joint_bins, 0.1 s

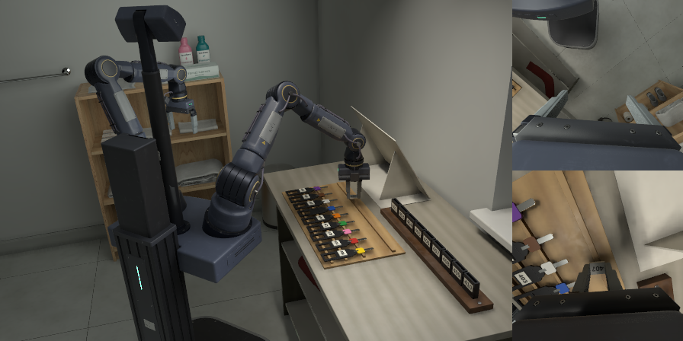R joints -11 55 -58 83 34 53 105, 505 -401 45, 0 0 -100, 47 -88 0, 27. L joints -2 0 3 107 -21 75 10, 357 266 272, 0 0 -100, 0 100 0, 110. Torso joints 506. Base. Camera -1050 -1055 955, 74 52 -43, 54 -84 -8

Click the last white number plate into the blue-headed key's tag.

126 124 129 133 124 126 118 0 128 128 128 128 128 128 128 255 128 128 128 128
